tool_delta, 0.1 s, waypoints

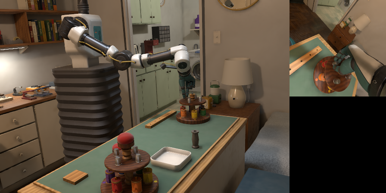R 190 341 1370, 1 100 0, 33 0 95, 12, tips 15 31 125, 24 59 125, 6 59 126, -10 41 60, -21 40 54. Base. Camera 479, -2 24 97, 100 7 0

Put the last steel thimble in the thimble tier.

R500500508500501501502t500498500i500503500m500502500r500500501l500500502 B500500500
